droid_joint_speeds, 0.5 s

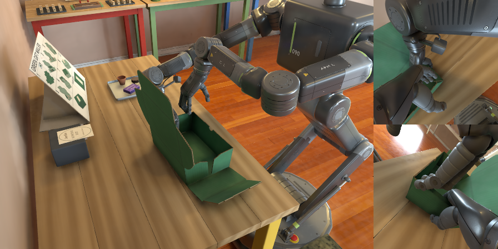R joints 60 28 -56 63 92 -79 -74, 534 -142 797, 0 0 -100, -12 99 0, 6, tips 15 36 124, 21 57 124, 4 58 124, -12 56 121, -28 57 109. L joints 79 -6 -81 80 58 -92 72, 418 -150 893, -34 6 -94, -92 17 34, 67, tips 15 -5 125, 21 -88 125, 4 -86 124, -12 -89 122, -27 -90 109. Torso joints 277. Base. Camera 855 657 1463, -35 -73 -59, -90 44 -1

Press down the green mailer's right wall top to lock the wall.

[0.00, 0.00, 0.00, -0.01, 0.00, 0.00, -0.01, 1.00, 0.000, 0.000, 0.000, 0.000, 0.000, 0.000, 0.000, 0.000, 0.000, 0.000, 0.000, 0.000, 0.000, 0.000, 0.000, 0.05, 0.03, -0.18, 0.01, 0.09, 0.16, 0.08, 0.29, 0.000, 0.000, 0.000, 0.000, 0.000, 0.000, -0.001, -0.002, 0.000, 0.000, 0.000, 0.000, 0.000, 0.000, 0.000, 0.000, 0.000, 0.000, 0.000]
